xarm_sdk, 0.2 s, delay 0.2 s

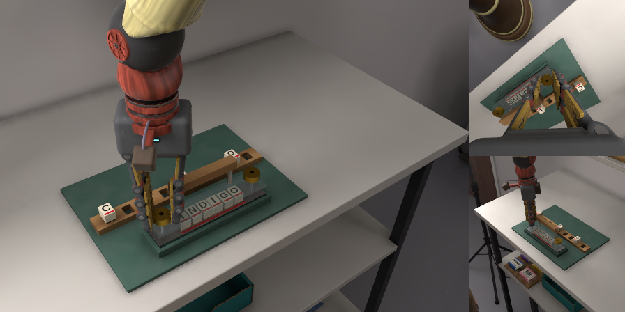R 549 154 73, 1 0 -100, 48 88 0, 26. Camera 69 340 597, 65 -42 -64, -52 -86 3
arm.set_servo_cartesian([549.2, 153.8, 73.2, 179.8, 0.3, 151.1])
arm.set_gripper_position(166)

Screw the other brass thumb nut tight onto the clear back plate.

arm.set_servo_cartesian([549.3, 153.6, 73.5, 179.6, 0.1, 99.9])
arm.set_gripper_position(231)
